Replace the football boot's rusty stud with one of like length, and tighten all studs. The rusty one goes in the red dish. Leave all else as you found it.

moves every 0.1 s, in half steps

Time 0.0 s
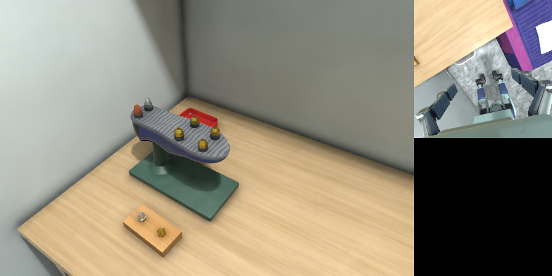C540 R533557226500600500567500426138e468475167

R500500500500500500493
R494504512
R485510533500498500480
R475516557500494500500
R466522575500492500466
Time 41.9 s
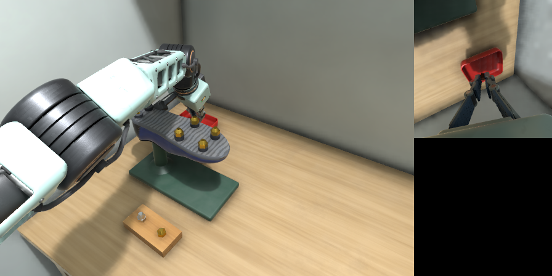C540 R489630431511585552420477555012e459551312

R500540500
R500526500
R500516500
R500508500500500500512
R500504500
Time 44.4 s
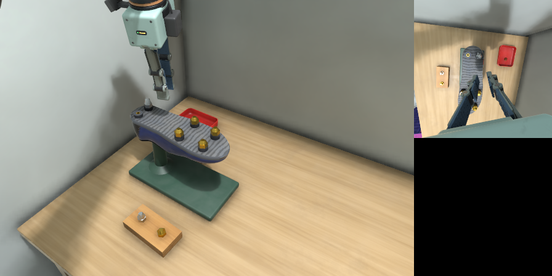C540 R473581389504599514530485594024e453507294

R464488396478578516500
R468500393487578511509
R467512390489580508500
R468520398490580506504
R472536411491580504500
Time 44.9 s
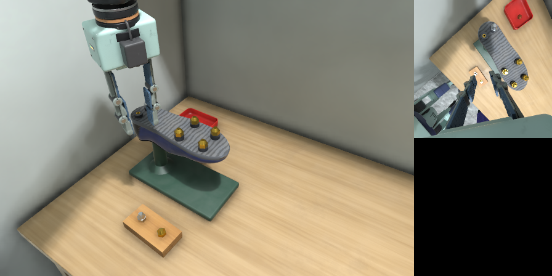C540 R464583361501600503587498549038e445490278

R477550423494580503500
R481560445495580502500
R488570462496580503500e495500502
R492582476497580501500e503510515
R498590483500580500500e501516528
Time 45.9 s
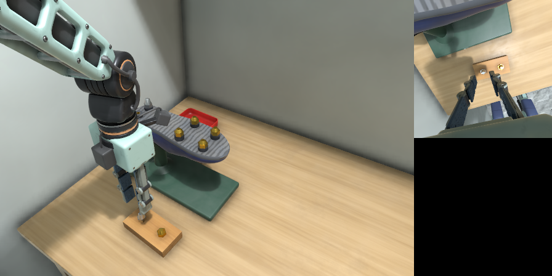C540 R460622348499600500580500439038e442493285

R500518500
hold
R500502500
hold
hold
R500516500500500500497
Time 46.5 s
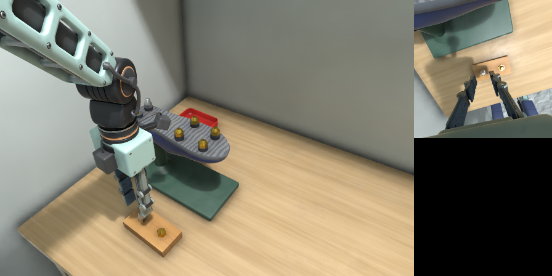C540 R460624348500600500580500440038e442494286

R500532500500498500491
R501540498
R501538498500500500497
R500528500
R500516500
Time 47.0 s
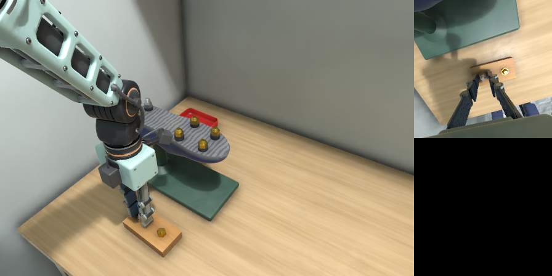C540 R460633348500600500580500440027e444498290

R500506500
hold
hold
R500500500500500500484
hold
hold
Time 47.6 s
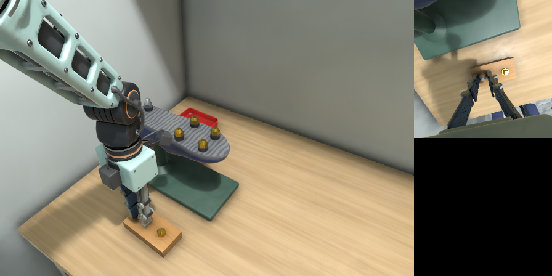C540 R460633348500600500580500440020e444499290

hold
hold
hold
R500500500500500500493
hold
hold
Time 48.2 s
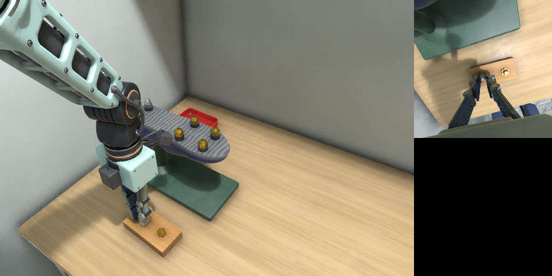C540 R460633348500600500580500440016e444499290

hold
R500500500500500500504
hold
hold
R500478500
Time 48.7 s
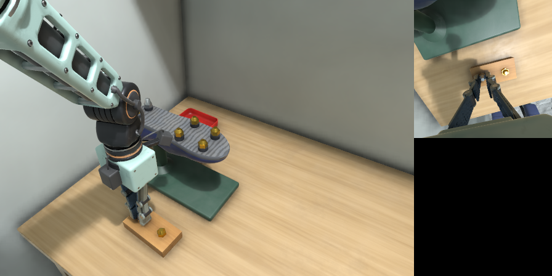C540 R460633348500600500580500440016e444499290

R500454504
R498432521
R498420539500498500500
R497414550
R496410555
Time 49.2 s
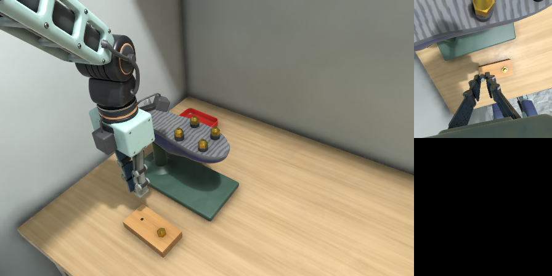C540 R459617354500600500581500441016e441493286

R496412555500498500500
R496412556
R496412555500498500500
R496412556
R495412558500498500500
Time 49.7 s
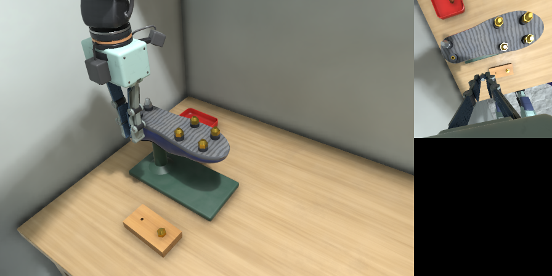C540 R458590370500600500581500442016e438494288

R495422561
R496450572500498500500
R495482583
R494508571
R495518549501498498500
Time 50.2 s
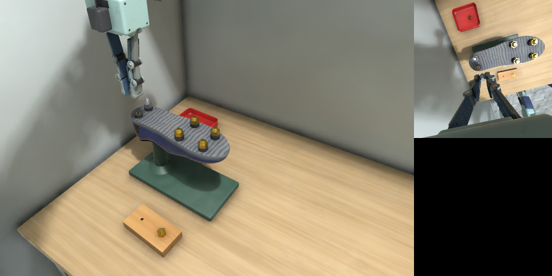C540 R457579388499600499582500443016e438508302

R499518524
R500514509
R501506503
hold
hold
hold
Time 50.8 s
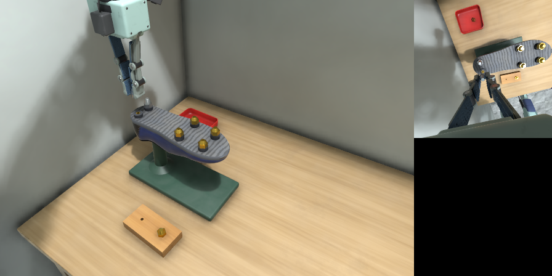C540 R457582391500600500583500444016e437511305

R500520500
R500538500
R502544501
R500536500
R500526500
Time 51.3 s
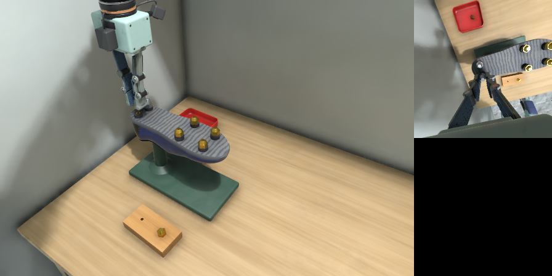C540 R457590391500600500583500444016e438512306

R500516500
R500510500
R500508500
R500510500
hold
hold
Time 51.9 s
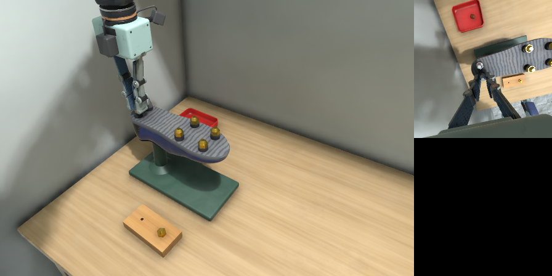C540 R457591391500600501583500444016e438512306

R500510500499512502500
R500510500499526502500
R500510500498540499500
R500510500498550499500
R500510500498554499500
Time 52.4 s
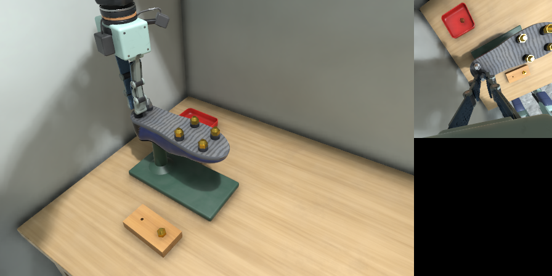C540 R457591391500600500564500423016e437512306

R500510500500554500500
R500506500500550500500
R500502500499542502500
R500498500497532501500
R500496500498522499500
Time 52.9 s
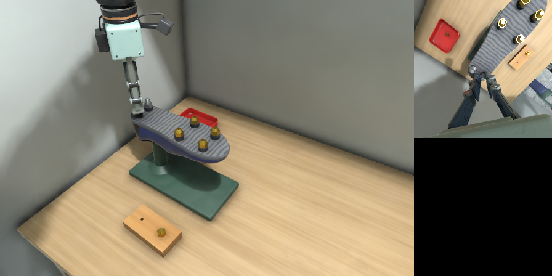C540 R457591391500600500528500404016e435512307

R500496500
R500498500500504500500
hold
hold
R498500499500462500500
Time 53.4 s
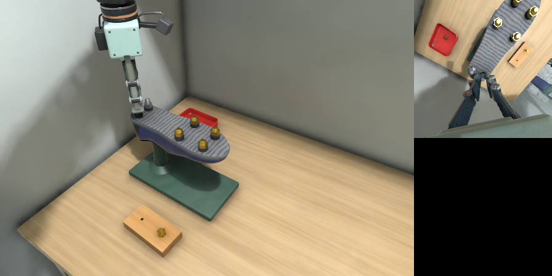C540 R457591391500600500523500403016e435512307

R498500499500426500500
R500498500500414500500
R502500501501418503500
R500502500499440502500
R501504498500468500500
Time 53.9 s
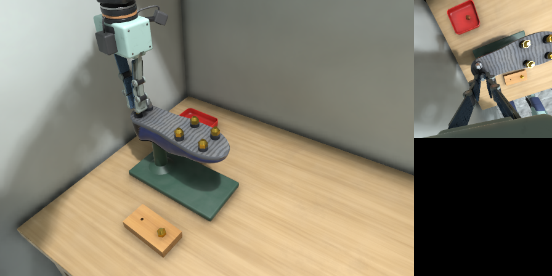C540 R457591391500600500579500439016e438513306

R500504500500488500500
hold
R500500500500500500500
hold
hold
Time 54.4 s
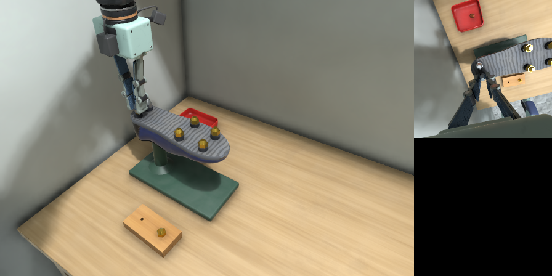C540 R457591391500600500582500443016e438512306

hold
R500502500
R500504500
R500506500
R500506500
R502504501
hold
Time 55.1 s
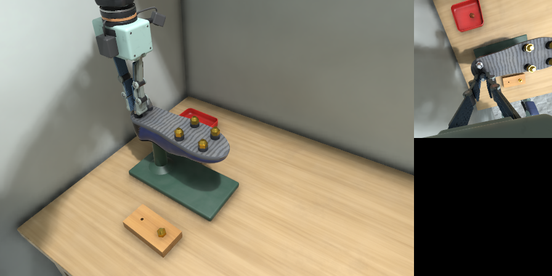C540 R456592391500600500582500443016e438512306

hold
R502504501
R502506501
hold
R504506502
hold
R503506499
R501506498
R500506500
R499506502
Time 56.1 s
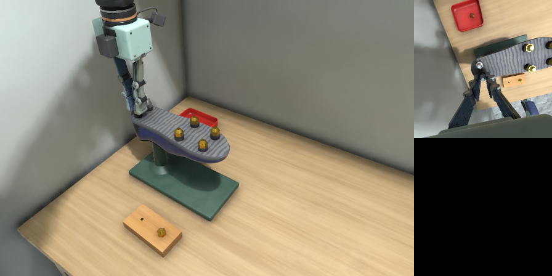C540 R456592391500600500582500443016e438512306

hold
R501504503
R500506504
hold
R503506504
R504504505
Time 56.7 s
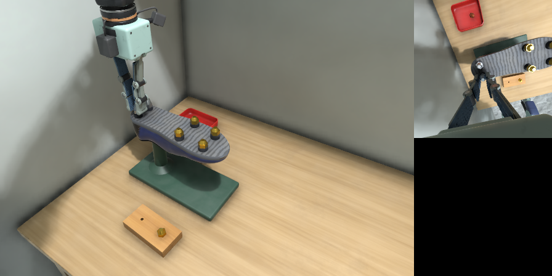C540 R456592391500600500582500443016e438513306

hold
R504506505
R505506503
R504506500
R503506499
R501504498
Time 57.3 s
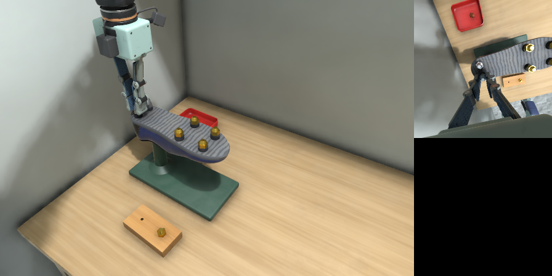C540 R456592391500600500582500443016e438513306

hold
R499506497
hold
hold
hold
R498506495
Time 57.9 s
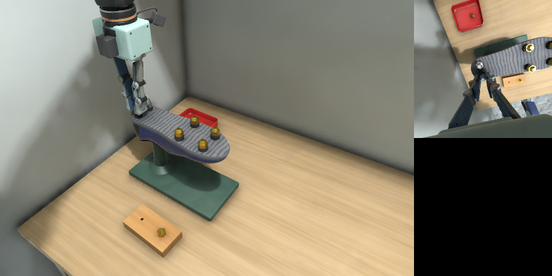C540 R456592391500600500582500443016e438512305

R497506494
hold
R495506493
R500500500500500500500
hold
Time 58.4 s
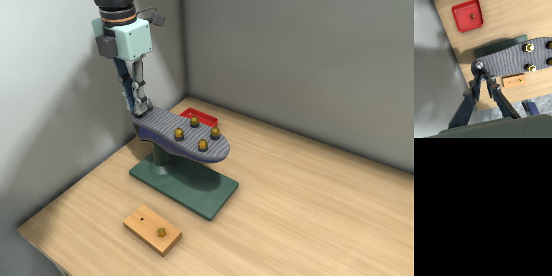C540 R456592391500600501582500443016e438511305

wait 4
R500502500
hold
hold
R500502500500512500500
R500502500500526500500
R500502500500538500500
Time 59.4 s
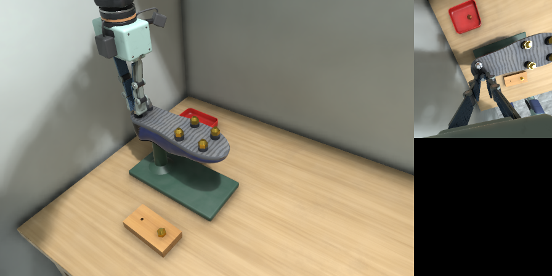C540 R456592391500600501577501436016e437511305

R500502500500550500500
R500502500500554500500
R500502500500554500500
R500500500500548500500
R500498500500542500500
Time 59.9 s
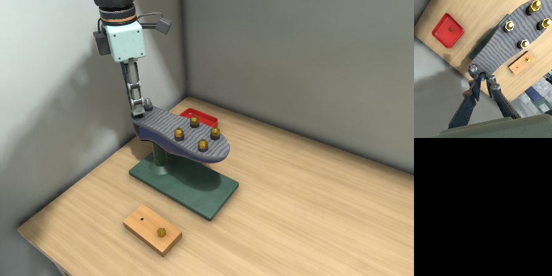C540 R456592391500600501539501408016e435511306

R500496500500530500500
R500496500500520500500
R501494498500510500500
hold
hold
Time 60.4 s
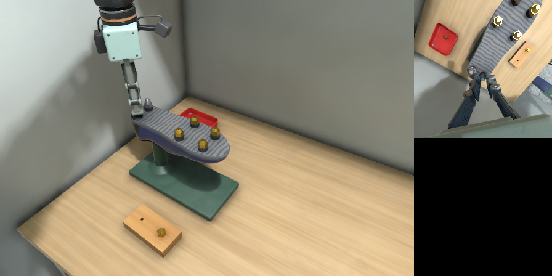C540 R456592391500600501523501403016e434511306

R500498500
hold
hold
hold
R500500500
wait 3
R500498500500498500510
R501496498500494500507
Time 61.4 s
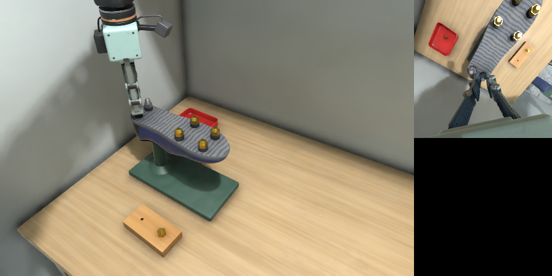C540 R456592391500600501525501403019e434511306

R501492498500480500500
R500494500500462500500
R499496502500432500500
R500496500500402500500
R502496501500390500500
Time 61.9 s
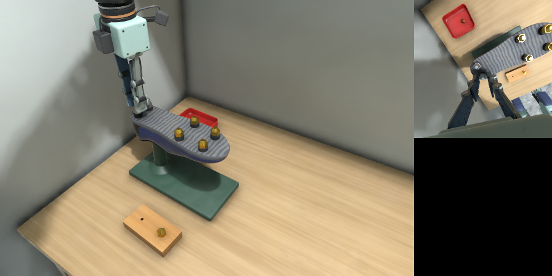C540 R457590391500600501575500434023e436511305

R500498500500390500496
R500502500498388499500
R500500500498388499500
R500500500500388500500
R500500500500388500500
